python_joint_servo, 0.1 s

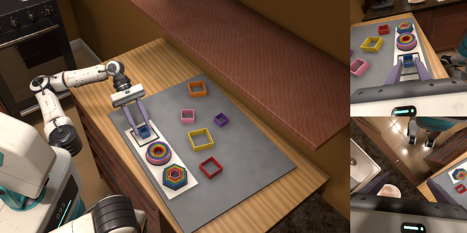R joints 159 9 -139 59 -21 109 -149, 418 -139 1173, 0 0 -100, 0 100 0, 128. L joints 95 135 -79 120 -39 77 -61, 263 414 944, 55 -59 -59, -73 -68 0, 43. Torso joints 211. Base. Camera 553 -322 1911, -14 64 -75, 98 21 0
right.servo_j([2.775, 0.150, -2.422, 1.033, -0.368, 1.897, -2.606])
right.gripper.move(0.128)
left.servo_j([1.653, 2.356, -1.376, 2.098, -0.677, 1.341, -1.061])
left.gripper.move(0.043)
torso.move(0.211)
base.move(0.000, 0.000, 0.000)

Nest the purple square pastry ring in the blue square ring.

right.servo_j([2.774, 0.149, -2.422, 1.031, -0.368, 1.897, -2.606])
left.servo_j([1.626, 2.314, -1.284, 2.065, -0.653, 1.366, -1.004])
left.gripper.move(0.053)
